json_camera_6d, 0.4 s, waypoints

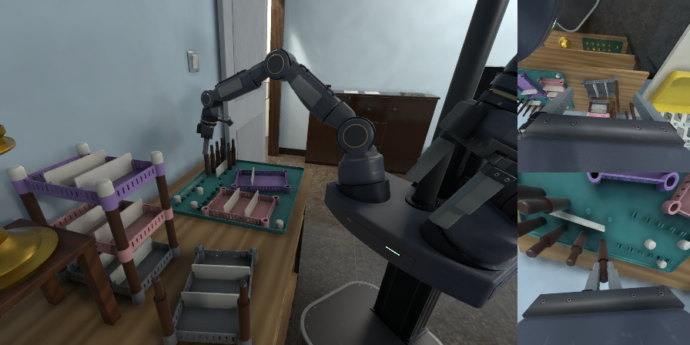R -234 -95 1063, -21 89 40, 12 43 -90, 13. L 235 27 336, -39 77 50, -29 42 -86, 110. Base. Camera 1273, 0 -90 -43
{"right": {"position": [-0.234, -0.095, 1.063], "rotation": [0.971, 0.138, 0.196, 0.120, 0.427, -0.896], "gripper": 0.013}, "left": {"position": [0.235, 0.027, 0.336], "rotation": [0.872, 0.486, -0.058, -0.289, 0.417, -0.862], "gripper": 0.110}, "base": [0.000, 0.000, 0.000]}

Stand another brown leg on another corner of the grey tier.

{"right": {"position": [-0.224, -0.097, 0.990], "rotation": [0.970, 0.131, 0.203, 0.128, 0.433, -0.892], "gripper": 0.000}, "left": {"position": [0.235, 0.027, 0.336], "rotation": [0.872, 0.487, -0.057, -0.289, 0.417, -0.862], "gripper": 0.110}, "base": [0.000, 0.000, 0.000]}
